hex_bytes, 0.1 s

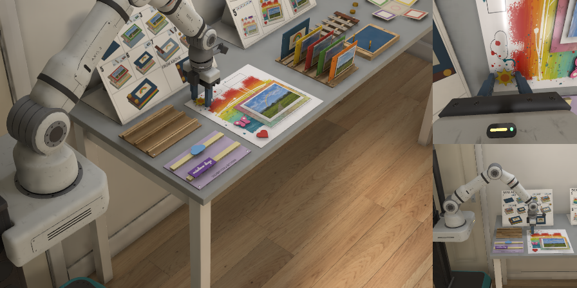R -32 1271 1732, 0 100 0, 74 0 -67, 46. Base. Camera 1286, 1 64 77, 100 -1 0

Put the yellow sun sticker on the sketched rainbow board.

800800800800800800755800800800
